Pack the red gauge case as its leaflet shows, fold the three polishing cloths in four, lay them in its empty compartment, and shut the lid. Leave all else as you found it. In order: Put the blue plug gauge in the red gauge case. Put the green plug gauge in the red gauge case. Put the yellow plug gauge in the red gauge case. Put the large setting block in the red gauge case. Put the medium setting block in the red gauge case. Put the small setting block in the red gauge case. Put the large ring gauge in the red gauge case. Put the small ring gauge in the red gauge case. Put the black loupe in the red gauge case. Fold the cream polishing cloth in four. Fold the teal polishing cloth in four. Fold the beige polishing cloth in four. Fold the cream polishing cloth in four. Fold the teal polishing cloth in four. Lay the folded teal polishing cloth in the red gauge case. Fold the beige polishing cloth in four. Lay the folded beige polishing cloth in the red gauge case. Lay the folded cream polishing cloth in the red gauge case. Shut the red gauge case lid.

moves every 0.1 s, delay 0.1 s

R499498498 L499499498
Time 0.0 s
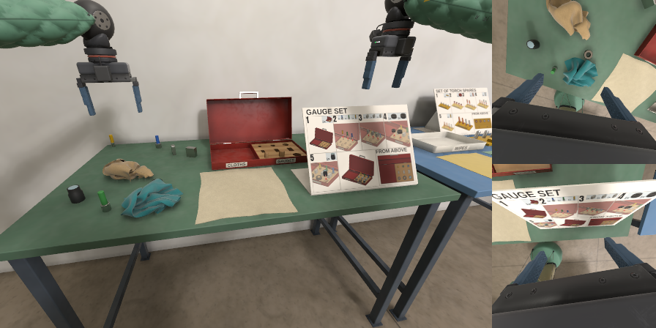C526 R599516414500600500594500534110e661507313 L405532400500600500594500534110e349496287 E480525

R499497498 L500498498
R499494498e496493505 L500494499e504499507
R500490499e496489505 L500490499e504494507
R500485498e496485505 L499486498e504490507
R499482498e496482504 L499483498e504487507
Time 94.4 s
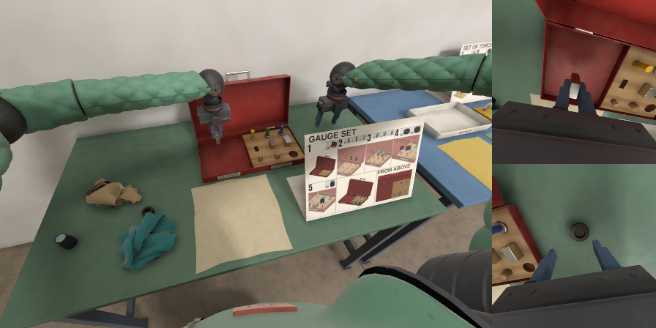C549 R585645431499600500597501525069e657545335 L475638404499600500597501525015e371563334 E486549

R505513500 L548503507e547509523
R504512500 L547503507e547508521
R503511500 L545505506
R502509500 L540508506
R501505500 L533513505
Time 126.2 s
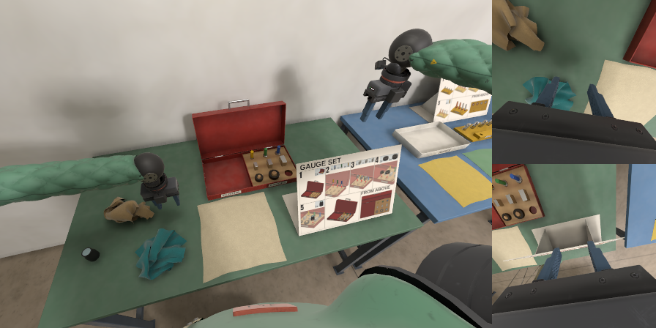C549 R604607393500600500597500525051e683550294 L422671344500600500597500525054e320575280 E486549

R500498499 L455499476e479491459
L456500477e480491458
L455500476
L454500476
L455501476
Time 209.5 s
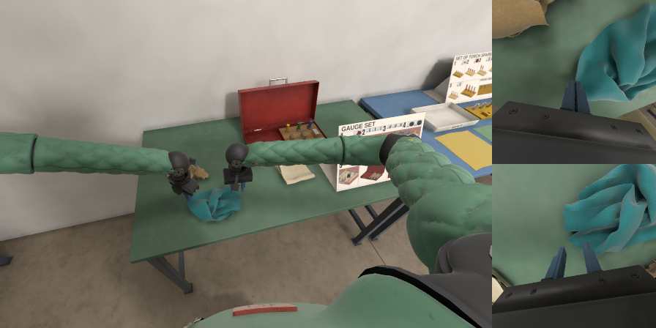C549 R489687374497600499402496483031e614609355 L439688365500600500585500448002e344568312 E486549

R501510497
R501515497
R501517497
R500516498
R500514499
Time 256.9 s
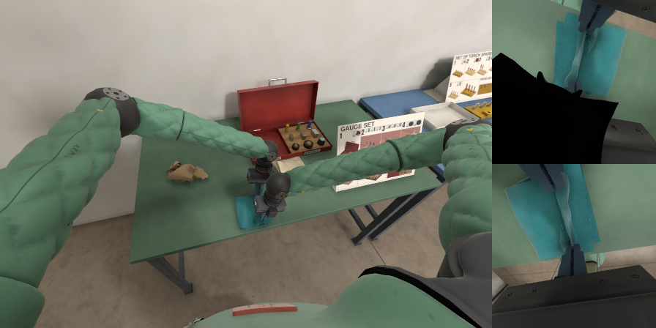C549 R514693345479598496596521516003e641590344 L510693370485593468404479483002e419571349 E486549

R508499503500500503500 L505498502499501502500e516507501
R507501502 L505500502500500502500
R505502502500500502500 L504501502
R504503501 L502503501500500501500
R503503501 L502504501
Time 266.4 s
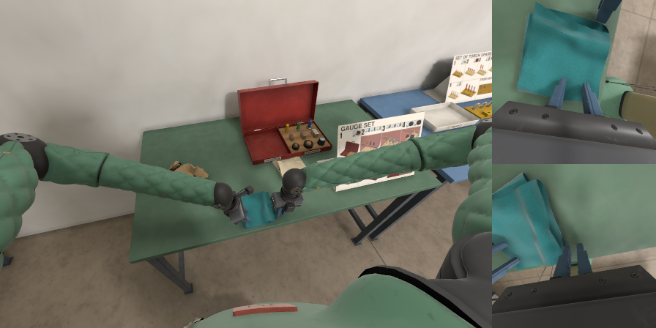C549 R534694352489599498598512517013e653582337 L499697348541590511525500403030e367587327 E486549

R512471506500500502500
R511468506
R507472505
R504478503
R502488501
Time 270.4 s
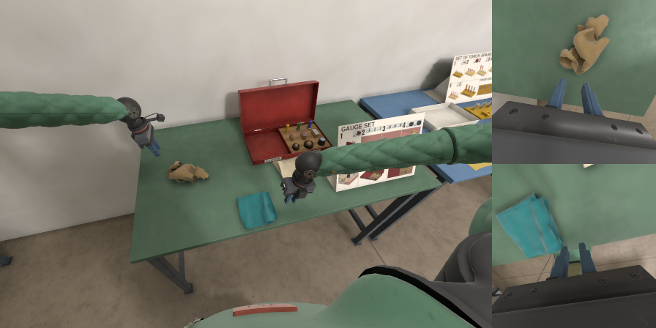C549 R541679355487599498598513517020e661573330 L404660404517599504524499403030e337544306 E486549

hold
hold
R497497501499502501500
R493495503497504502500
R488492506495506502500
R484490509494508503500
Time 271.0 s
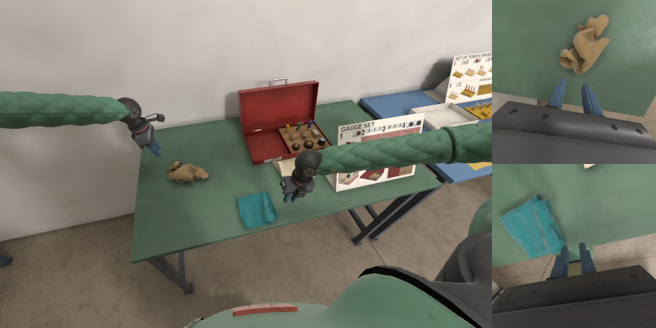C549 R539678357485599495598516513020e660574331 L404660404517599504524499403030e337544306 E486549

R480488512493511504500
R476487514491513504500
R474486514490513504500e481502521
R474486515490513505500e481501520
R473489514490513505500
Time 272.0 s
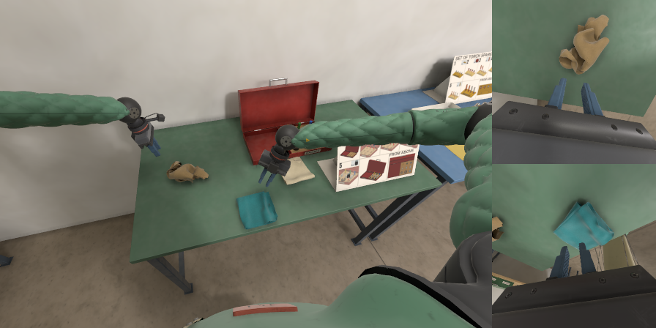C549 R512670372462589475588526461020e644579346 L404660404517599504524499403030e337544306 E486549

R467505510490513505500
R466504511490514505500e474517516
R466505511491514505500e474517515
R467505511491513504500e475518513
R466505511491513504500e474520512
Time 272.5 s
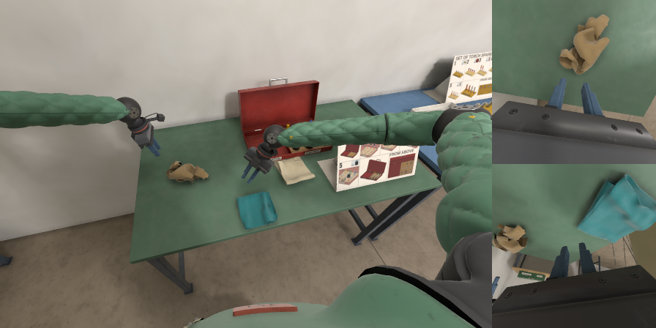C549 R494673378448580470573524436020e633587352 L404659404517599504524499403030e337544305 E486549

R467504512491514505500e474520511
R468504511491514505500
R467505511491514505500
R467504512491513505500
R467505512491513505500
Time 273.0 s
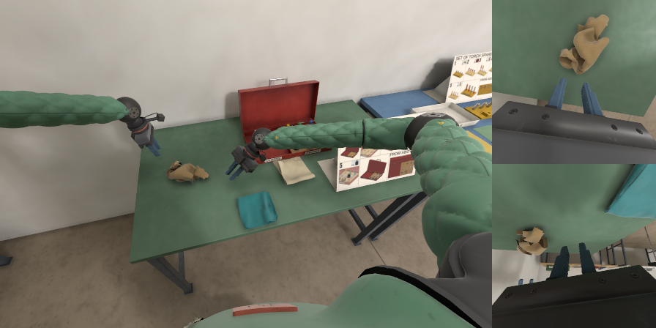C549 R476676385434570472552515416020e623596356 L404659404517599504524499403030e337544305 E486549

R467505512491514504500
R469504513491513504500
R472504511492512504500
R476503509494510504500
R483501506495508503500e482512503
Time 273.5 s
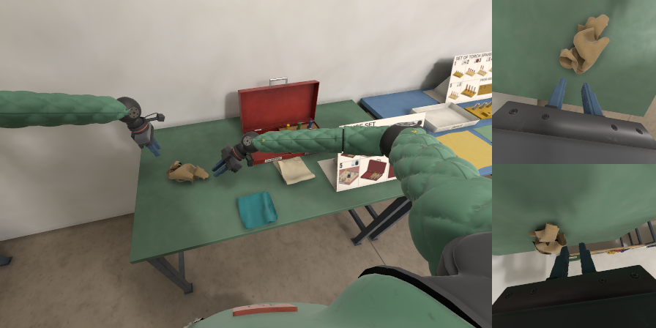C549 R460679392423560477531503405020e612605358 L405659404517598504524499403030e337544305 E486549

R490500503497505502500
R496499502
R499499499500501500500
R500498499
hold
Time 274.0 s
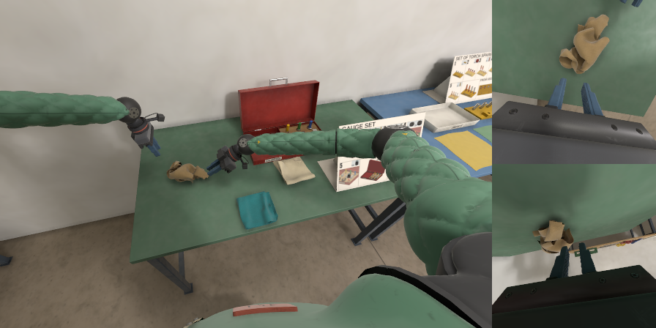C549 R456680394420557480524500403020e610606359 L404659404517598504524499403030e337544305 E486549

hold
hold
R501498499
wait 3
R496502498500502500500
R491506497500504501500
R485510496500505501500
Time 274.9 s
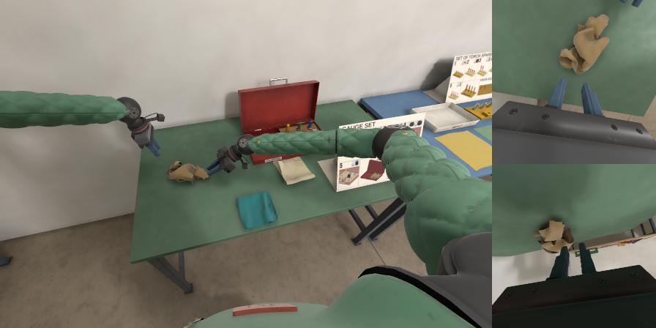C549 R455681394420557481523500403020e609607359 L404659404517598504524499403030e337544305 E486549

R481513496500507501500
R479514495500508501500
R480514495500509501500
R481512496500507501500
R484510497501505501500
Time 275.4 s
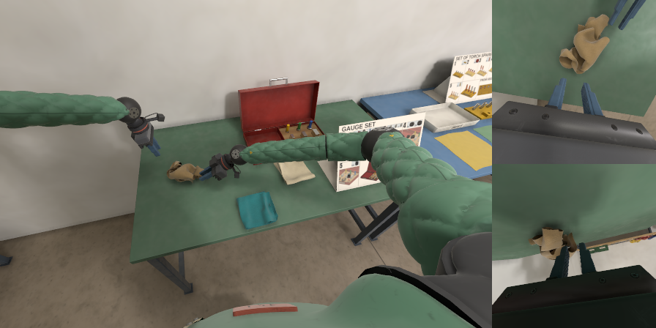C549 R445689392417555492509500400020e601609361 L405659404517598504524499403030e337544305 E486549

R486509497
R488506498500501500500
R489506497
R489505498
R492504499
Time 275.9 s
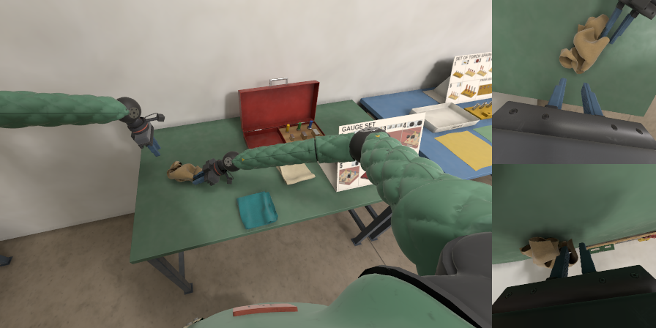C549 R437694391416554495506500400020e594612362 L405659404517598504524499403030e337544305 E486549

R494502498
hold
R500498499
hold
hold
R498500498
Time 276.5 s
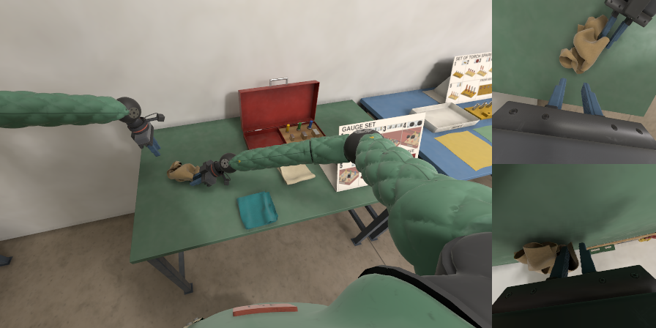C549 R435695391416554495506500400020e593613362 L405659404517598504524499403030e337544305 E486549

R496501496
R496501496
R497500497501501500497
R497499497
R497498497
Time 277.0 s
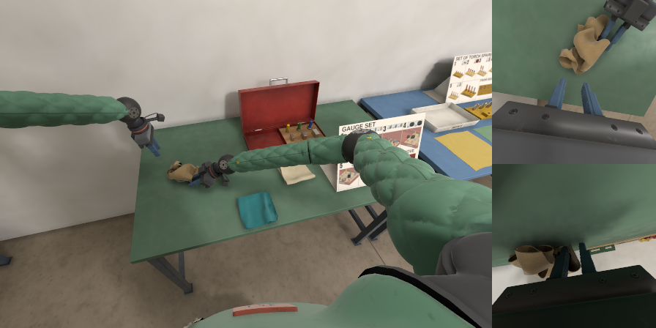C549 R433697390416554496505500400020e590612363 L405659404517598504524499403030e337544305 E486549

hold
hold
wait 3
R500498499500500500492
hold
hold
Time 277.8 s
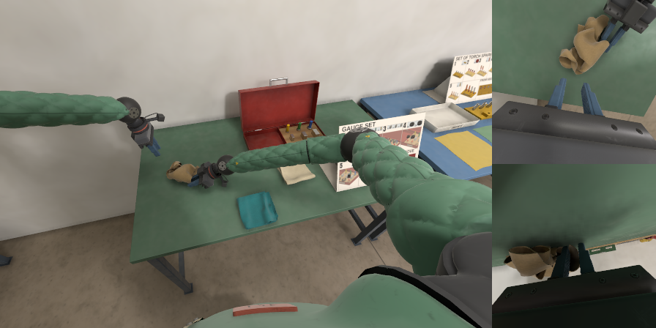C549 R432697390416554495505500400009e590612363 L405659404517598504524499403030e337544305 E486549

R501498498500500500497
hold
R501498499500500500497
hold
hold
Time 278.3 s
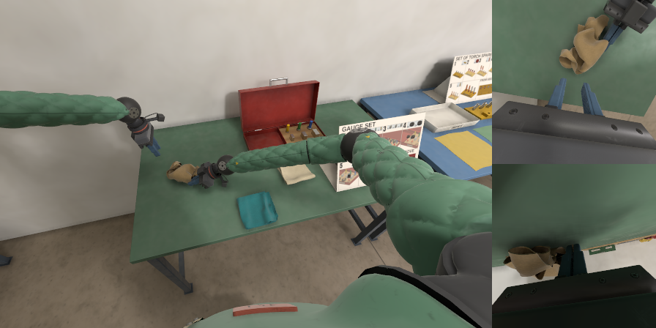C549 R432697390416554495506500400002e590613363 L405659404517598504524499403030e337544305 E486549

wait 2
R501496497501500498500e492497504 L500498498501499499500
R502494496501499496500e489484511 L499498496501499498500
R503492495501498492500 L497498493501500496500
R505489492501497489500 L495497491502500495500
R507485491501497486500e478453521 L493497490502500493500
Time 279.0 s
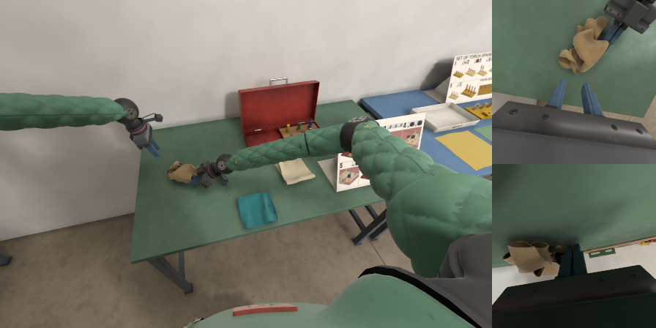C549 R433695388421561494507500400002e584595372 L403659402521598505525500403030e333545301 E486549

R508482490502497484500e480460516 L493496488502500492500
R508478490503496483500 L494497485502499492500
R508476489502496483500 L496496485503499492500
R507473490502496483500 L497495485503500491500
R507471490503496483500 L497497484502500491500
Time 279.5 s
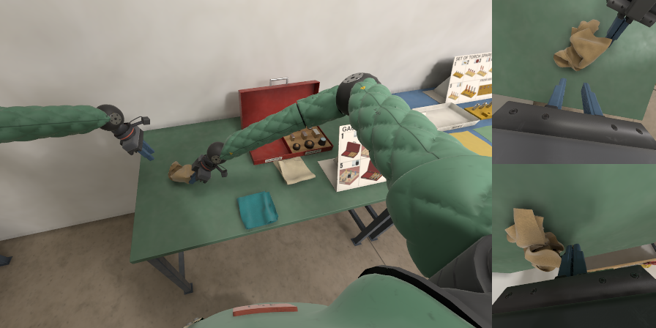C549 R437685384442581493514501401002e576570379 L400658396535593510526501403030e325551288 E486549

R506470489503495483500e473462507 L496498484502500492500e492515485
R506470489503495483500 L497497484502500492500e492512486
R506469490503496483500 L498496484502500491500
R506468490503496484500 L498496484502500491500
R506465490502496485500 L499496484503500492500
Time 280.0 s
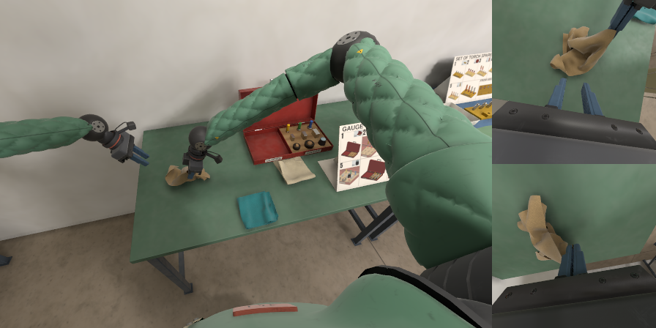C549 R440669380469595495521502402002e564547382 L398657387550586513526500403030e318556276 E486549

R506464490502497487500e478471499 L501497483502500492500
R506461491502499488500e480469498 L502496483502500492500
R506460492502499489500e480468496 L503497483502500492500
R506460492502499490500e481471495 L504497483502500492500
R505458492502500490500e485474495 L503497483502500492500
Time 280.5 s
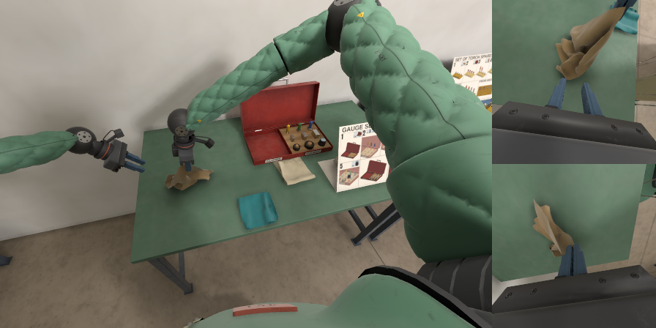C549 R443650376492600498525501403002e556527380 L398656379562577516526500403030e314562264 E486549

R505458492502500490500e484474494 L503496484502500493500
R506460492503500490500 L504498483502500493500
R505458493503500491500 L504497484502500492500
R504458494502500492500 L504496484502500492500
R504458495501500493500 L505497485502500493500
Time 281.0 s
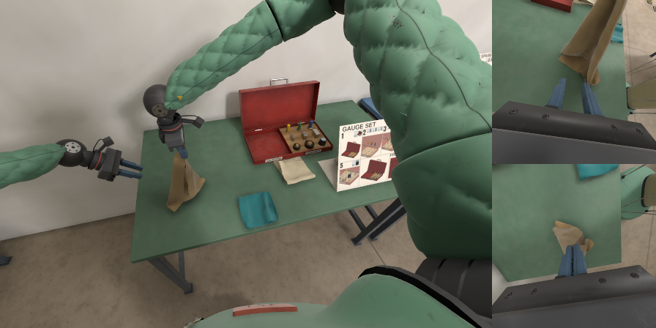C549 R446628372509600503525501403002e552510376 L400655371572566519526500403030e311567253 E486549

R505459495501500494500e491478492 L506497487502500494500
R505458496501500495500 L506498488502500494500
R504458496501499495500 L506497489501500494500
R504458497501499495500 L507498488501500494500
R503459497501500496500 L507497489502501495500
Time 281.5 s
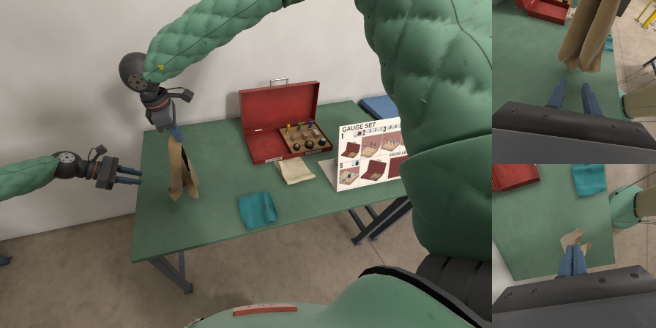C549 R447606370520598505525500403002e552496370 L402655365579557521526500403030e310572247 E486549

R503463497501500497500e495484492 L506498489502500496500e501507499
R503469497501500497500 L505498491501500496500
R503477498 L504498494500500497500
R502484499500500499500 L503499496500500498500
R502492499500500499500
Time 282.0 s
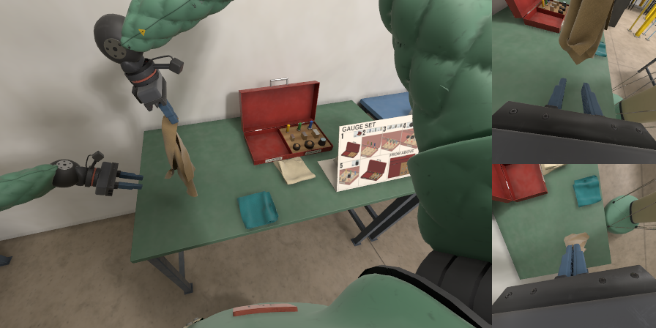C549 R448590370524597507525500403002e553488367 L404655361583551522525500403030e309573244 E486549

hold
hold
hold
hold
hold
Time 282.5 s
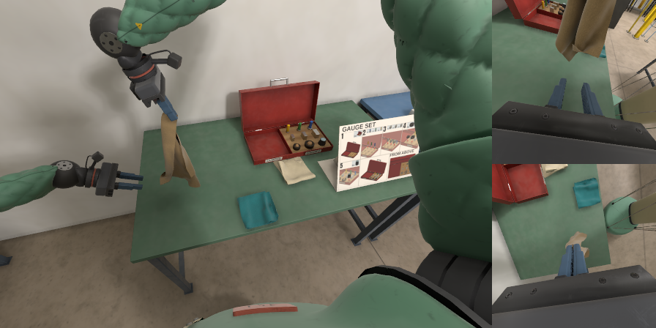C549 R448589369525597507525500403002e552487366 L404655360584550522525500403030e309573243 E486549

L503498498
R503499499 L504498498
L503498499
hold
hold
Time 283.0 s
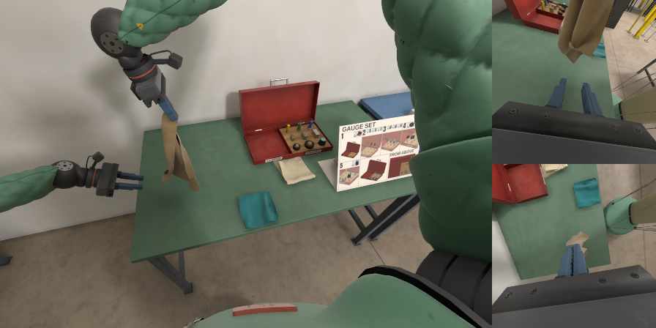C549 R448589370525597507525500403002e553488366 L405654360584550522525500403030e309574244 E486549

hold
hold
hold
hold
hold
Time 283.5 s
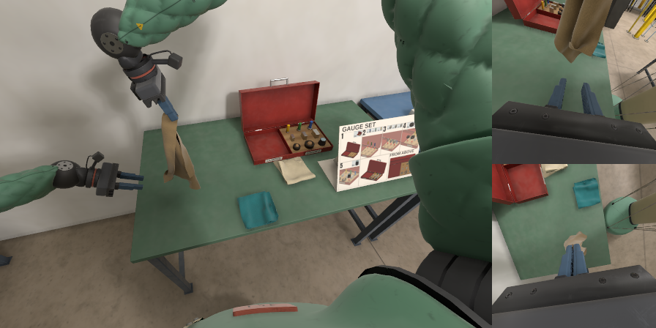C549 R448589369525597507525500403002e552487366 L405654360584550522525500403030e309573244 E486549

hold
hold
hold
hold
hold
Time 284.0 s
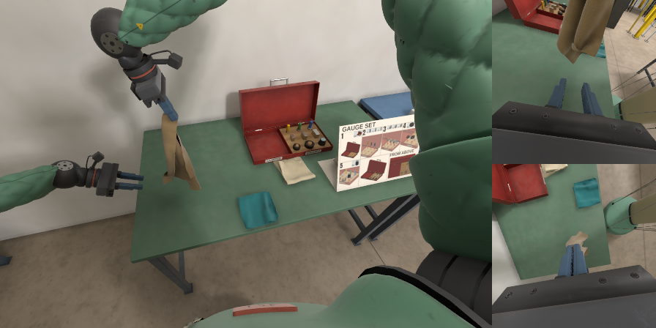C549 R448589369525597507525500403002e552487366 L405654360584550522525500403030e309573244 E486549

hold
hold
hold
hold
hold
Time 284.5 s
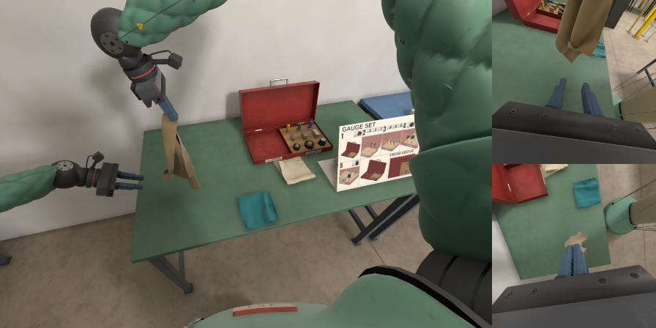C549 R448589369525597507525500403002e552487366 L405654360584550522525500403030e309573244 E486549

hold
hold
hold
hold
hold
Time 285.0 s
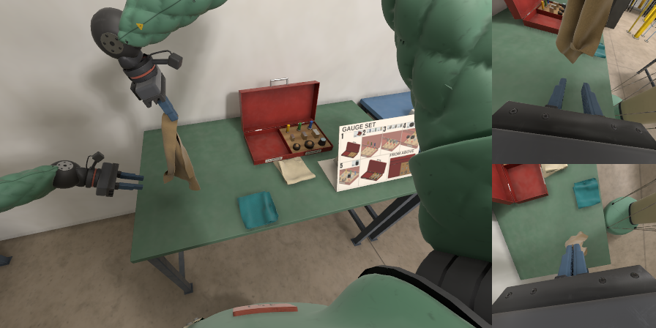C549 R448589369525597507525500403002e552487366 L405654360584550522525500403030e309573244 E486549

hold
hold
hold
hold
L502498498502500501500
L503498498504500502500
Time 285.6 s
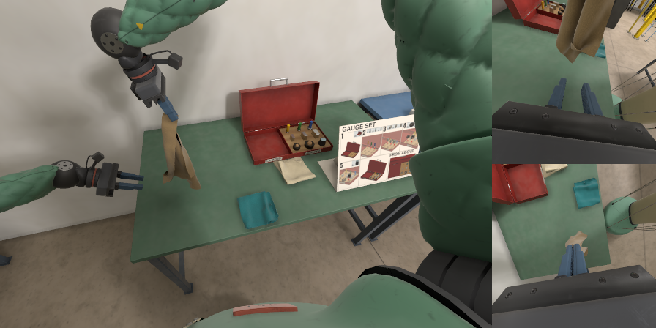C549 R448589369525597507525500403002e552487366 L405654360584550522525500403030e309573243 E486549

L504498497507500503500
L504498495509500505500
L505497494511499506500
L506497494514499507500
L507497494515499507500e499500494
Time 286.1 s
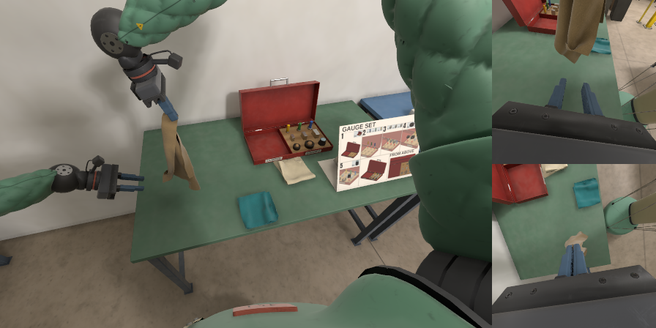C549 R448589369525597507525500403002e552487366 L406654358579553531525518405030e308573238 E486549

L506497494515499508500e499498495
L506496494514499508500e499498495
L507497493514499508500
L507496494514499508500
L506496494515499508503
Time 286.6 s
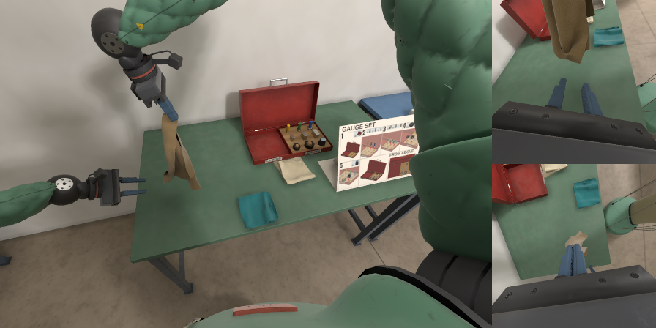C549 R448589370525597507525500403002e552488366 L409653355571553547522546414030e307570233 E486549

L506496494515500507500
L508496493514500507500
L508496495510499506500
L508495497507499504500
L508495498506500503500
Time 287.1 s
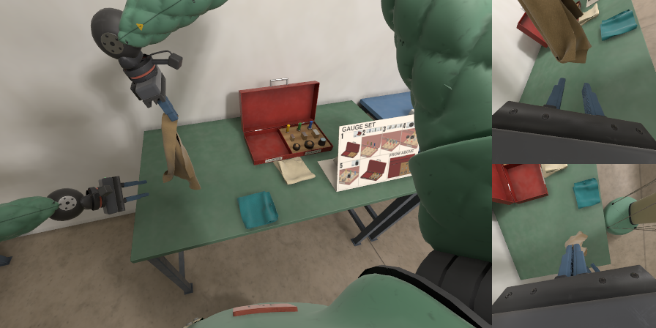C549 R448589370525597507525500403002e552488367 L411652353564548560516568428033e307565234 E486549

L510497497505500502500
L508497496505500502500
L506496495507499504500e502478522
L505496493510499507500e503476524
L506494494514499509500e503483520
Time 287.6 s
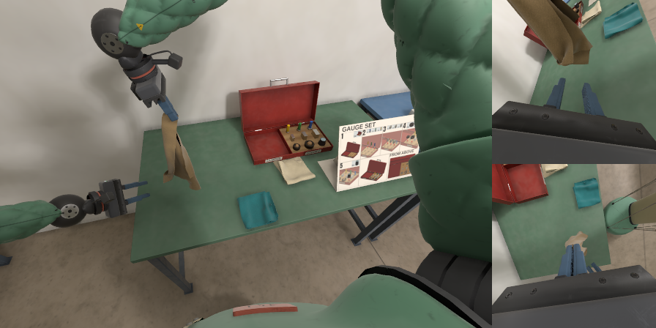C549 R448589370525597507525500403002e552488366 L413651352562544565513576436033e307555241 E486549

L508495493515499508500e501501507
L508495492514499508500e500513498
L507495492514499508500e499517494
L507494493515499507503e499520493
L507494493515499507500e501521495
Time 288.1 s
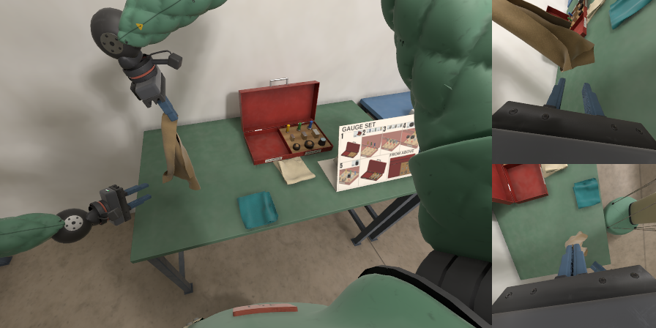C549 R448589370525597507525500403002e552488366 L415649348555534577501591459033e307559239 E486549

L507495493514499507500e501520495
L507495494512499506500e501519495
L505496495509500505500e502517495
L504496497507500503500e501513496
L503497498504500502500e500507499
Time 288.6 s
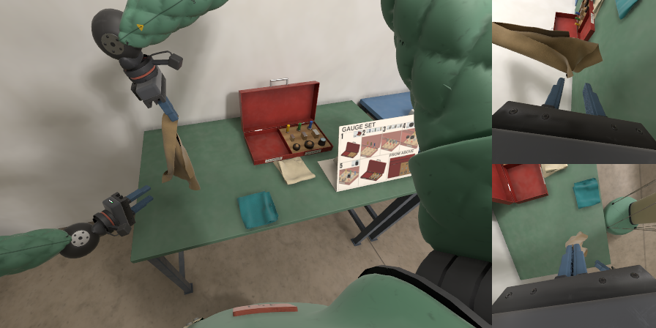C549 R448590370525597507525500403002e552488367 L418648346551522583490597480036e307568235 E486549

hold
hold
hold
hold
hold
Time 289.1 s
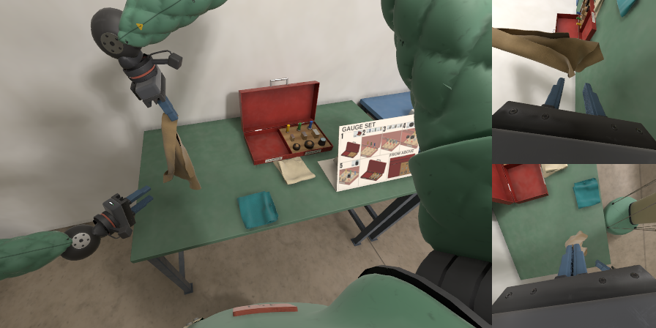C549 R448589370525597507525500403002e552488367 L418647346550521584489598482036e307568234 E486549

hold
hold
hold
hold
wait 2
L504499502502499499497
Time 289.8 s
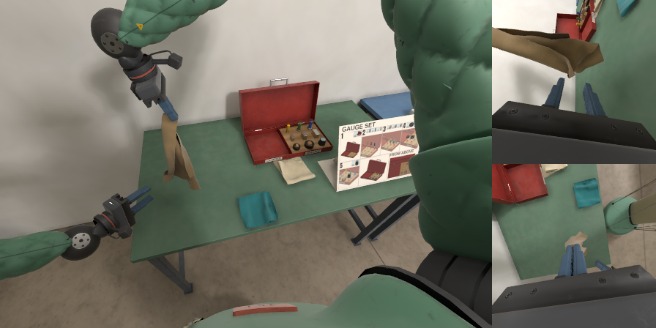C549 R448589370525597507525500403002e552488367 L418647346550521584489598482036e307568234 E486549

L506500506504499498495
L508502510505500497500
L509502514506499497496
L511502515507499496500
L511502514507499496500
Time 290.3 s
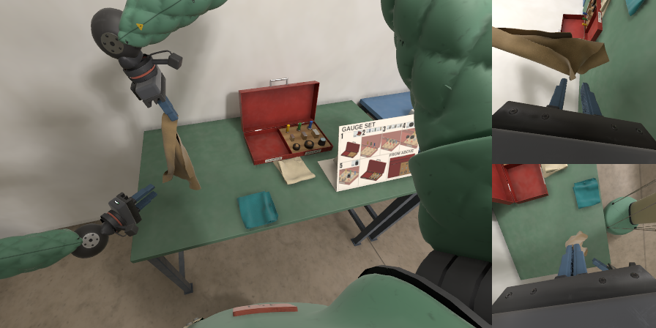C549 R448589370525597507525500403002e552488367 L421649351550512586494599490027e309574243 E486549

L510502513505499497500
L509501513504499498497
L509500511
L508499510
L508498510
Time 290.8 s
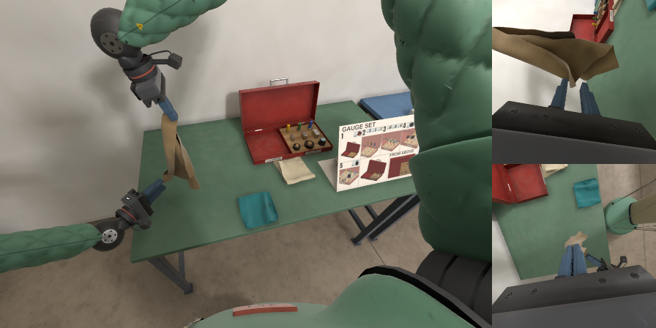C549 R448589370525597507525500403002e552488366 L425650358549503587499600497024e312579252 E486549

L507498510
L506498509
L505499506500500500497
L503499502
hold
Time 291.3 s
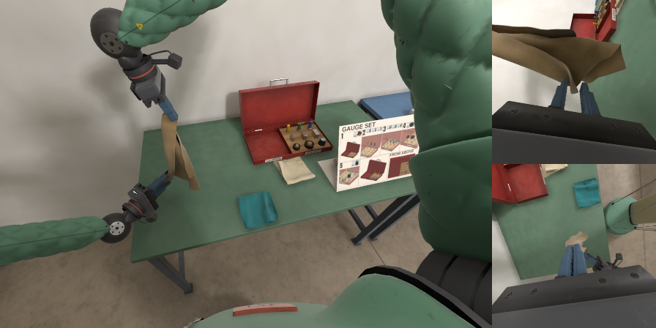C549 R448589370525597507525500403002e552488366 L428650363549503587499600497023e313580256 E486549

hold
hold
hold
hold
hold
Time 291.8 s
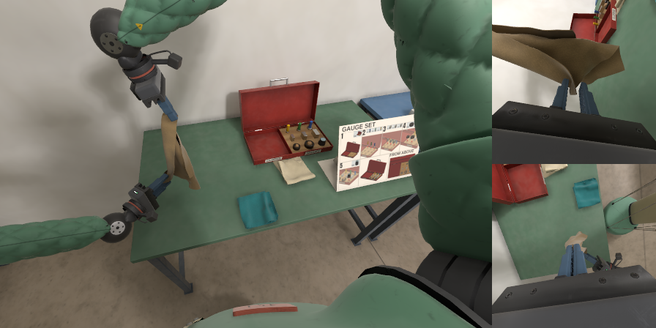C549 R448589370525597507525500403002e552488366 L428650363549503587499600497021e313580256 E486549

hold
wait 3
L502499499500500500492
hold
hold
L501498500500500500494
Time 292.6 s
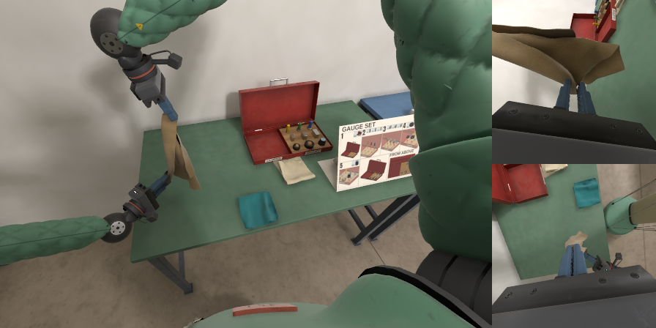C549 R448589370525597507525500403002e552488366 L428650363549503587499600497013e313580256 E486549

hold
L501498499500500501497
hold
hold
L502499499
